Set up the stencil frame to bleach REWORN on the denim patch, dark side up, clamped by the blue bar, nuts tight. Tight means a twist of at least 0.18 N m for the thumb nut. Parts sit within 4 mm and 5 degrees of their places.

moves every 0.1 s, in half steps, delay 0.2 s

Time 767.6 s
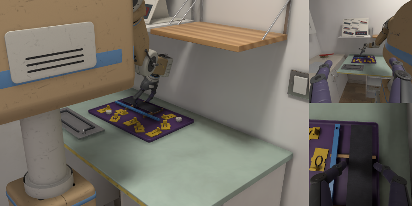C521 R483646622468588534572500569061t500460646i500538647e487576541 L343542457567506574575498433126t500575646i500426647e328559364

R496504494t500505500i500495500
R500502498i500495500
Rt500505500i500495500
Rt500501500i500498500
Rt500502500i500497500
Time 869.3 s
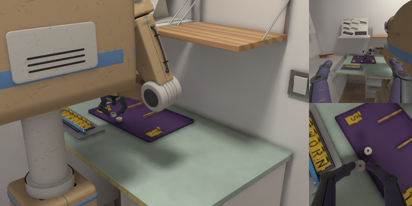C521 R451636566487586549596498529019t500481646i500517646e503585488 L343542458567506574574498433126t500575646i500426647e329559364

R414502441494448500500e455506464
R436508454496458502500e455506464
R459514468496472502500e467504471
R481512483498486502500e479502481
R494502494e488500490
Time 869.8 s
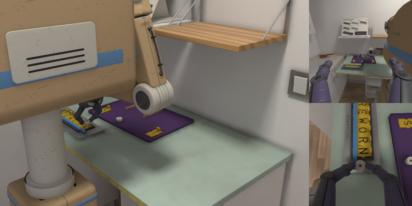C521 R431638553471588536576499565019t500481646i500517646e496587482 L343542458567506574574498433126t500575646i500426647e329559364

R502498498498498502500e494500494
Re498500498
hold
hold
R502504500
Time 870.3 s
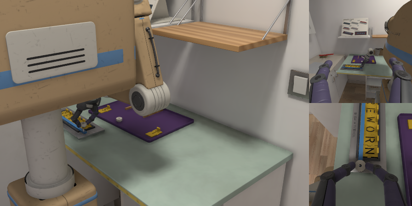C521 R430639552469588535575500566019t500481646i500517646e495587481 L343542458567506574574498433126t500575646i500426647e329559364

R502508500
R502508500
R502508500
hold
hold
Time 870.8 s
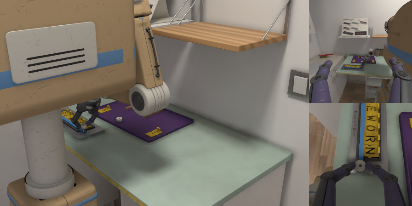C521 R430641552469589535575500566019t500481646i500517646e495587482 L343542458567506574574498433126t500575646i500426647e329559364

R504498500
hold
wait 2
R502502500
R502506500
R504508500
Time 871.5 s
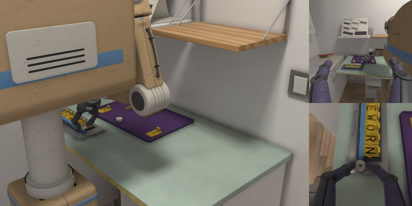C521 R430641552469588535575500566019t500481646i500517646e495587482 L343542458567506574574498433126t500575646i500426647e329559364

R504508500
hold
R504498500
hold
R502498500
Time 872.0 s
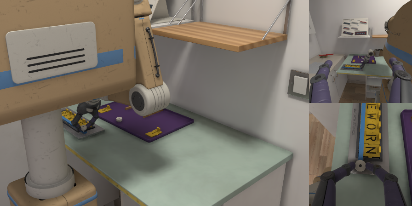C521 R430643552469588535575500566019t500482645i500517646e494587482 L343542458567506574574498433126t500575646i500426647e329559364

hold
hold
hold
R498496502492524496500e524506561
R494496500484546489500e535506633
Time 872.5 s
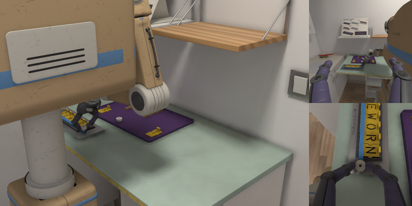C521 R430642552469588535575500566019t500481645i500517646e494587482 L343542458567506574574498433126t500575646i500426647e329559364

R498498500478560487500
R500498504474570489500t500506498i500486495
R500498504468584491500
R500498504466592495500e430506545
R500496504464600501500
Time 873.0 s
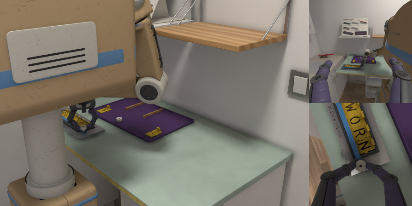C521 R430642552495596526599501516019t500482646i500518646e493587513 L343542458567506574574498433126t500575646i500426647e329559364

R502498506466606507500
R504498504472608511500
R504498502486612509500
R502498500496604504500
R502498500498562500500
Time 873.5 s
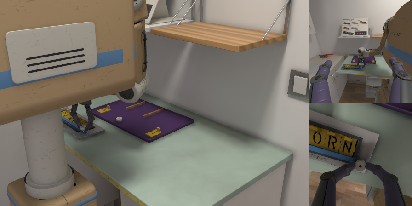C521 R430642553500600501577501436020t500482646i500518646e480589514 L343542458567506574574498433126t500575646i500426647e329559364

R502498500498522498500
hold
hold
Rt500505499i500492498
Rt500501500i500498500
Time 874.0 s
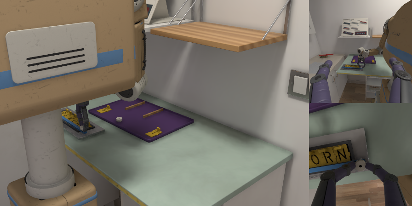C521 R430642553500600500547500412021t500481646i500518646e479588517 L343542458567506574574498433126t500575646i500426647e329559364

Rt500498500i500501500
Rt500496500i500503500
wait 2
Ri500501500
Rt500499500i500502500
R504500500500486502500
R504502500500444502500
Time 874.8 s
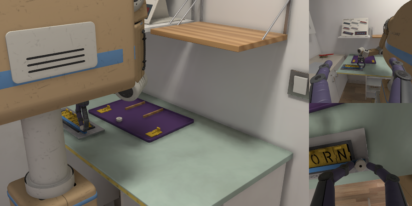C521 R430642553500600500547500412027t500477646i500521646e479588517 L343542458567506574574498433126t500575646i500426647e329559364

R502502500500404500500
R502500500502386500500
R502498500502384502500
R504498500500384502500
R504498500500382500500
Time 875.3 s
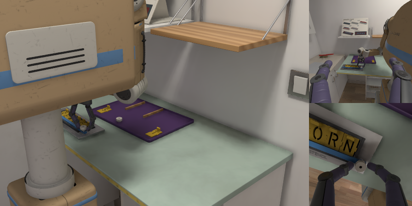C521 R430643553500600500593500462030t500477646i500523646e479589513 L343542458567506574574498433126t500575646i500426647e329559364

R502498500500384500500
R502498500500386502500
R502498500500386502500
R504498500500384500500
R504498500500384500500
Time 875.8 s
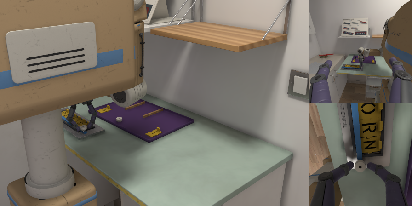C521 R430643553500600500577500563030t500477646i500523646e478590508 L343542458567506574574498433126t500575646i500426647e329559364

R504498500500384502500
R502498498500382502500
R502498498500382500500
R502500500500384500500
R502500500500386500500
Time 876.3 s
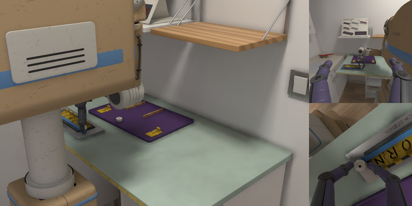C521 R430643553500600500471500596030t500477646i500523646e475590502 L343542458567506574574498433126t500575646i500426647e329559364

R502498500500386500500
R504498500500386500500
R504498500498384500500
R502498500498384500500
R502498500500384500500
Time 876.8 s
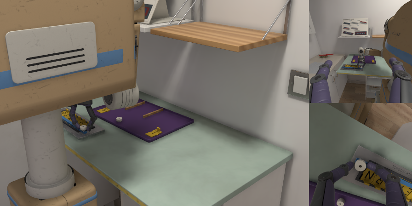C521 R430643553500600501405500532030t500477646i500523646e472590500 L343542458567506574574498433126t500575646i500426647e329559364

R502498500500384500500t500505500i500496500
R502498498500386500500
R502498500500396500500t500505500i500496500
R502498500500440500500t500505500i500495500
R504498500500480500500t500502499i500498499
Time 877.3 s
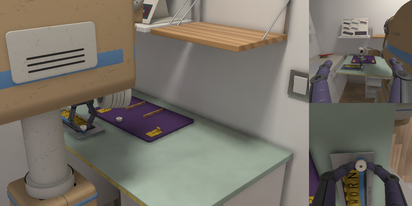C521 R430643553500600501431500428023t500481646i500520647e466590499 L343542458567506574574498433126t500575646i500426647e329559364

Rt500505498i500493497
Rt500508496i500487495
R502498500500516500500t500509497i500486495
R502496500500558500500
R502496500500598500500
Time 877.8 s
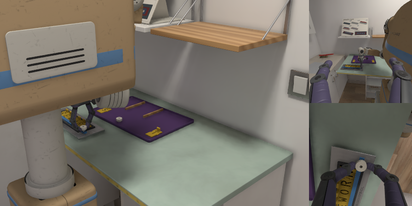C521 R430643553500600500437500422020t500482645i500519646e466590499 L343542458567506574574498433126t500575646i500426647e329559364

R502496500500616500500
R502496500500620502500
R502498500500618502500
R502498500500616500500
R502496500500618500500
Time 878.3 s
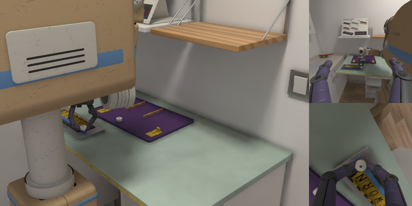C521 R430643553500600500401500514020t500482646i500518646e471590500 L343542458567506574574498433126t500575646i500426647e329559364

R502496500502618500500
R502498500502620500500
R502498502500618500500
R502498502500618500500
R502496502502620500500
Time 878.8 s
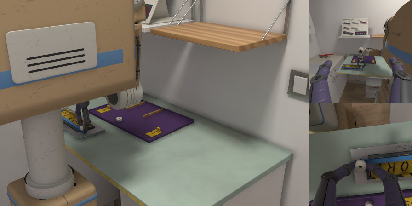C521 R430643553500600500456500590020t500482646i500518646e475590502 L343542458567506574574498433126t500575646i500426647e329559364

R502496500502618500500
R502498500500616502500
R502498502500618502500
R502496502500618500500
R502496502500620498500
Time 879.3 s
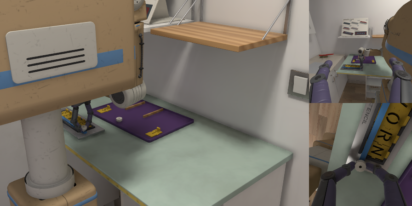C521 R430643553500600500567501574020t500482646i500518646e477590506 L343542458567506574574498433126t500575646i500426647e329559364

R502498502500618498500
R502498502502616500500
R504498502502620500500
R504498502500620500500
R504498502500620498500t500506498i500492498
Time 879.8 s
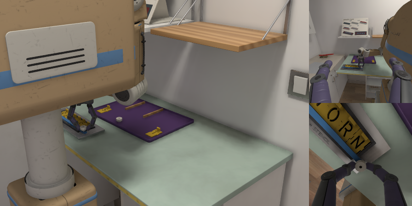C521 R430643553499600500597501475020t500482646i500518646e479589512 L343542458567506574574498433126t500575646i500426647e329559364

R504498502500618498500t500501500i500498500
R504498502500606500500t500498500i500501500
R504498500498560500500t500496500i500503500
R502498498498520500500t500496500i500503499
hold
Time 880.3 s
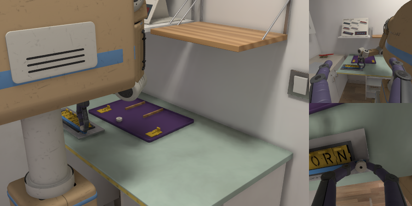C521 R430643553500600501540501408023t500481646i500520647e479588517 L343542458567506574574498433126t500575646i500426647e329559364

Rt500498500i500501500
R502498500500484500500
R502496500500440500500i500501501
R504496498500400500500
R504498498500384500500
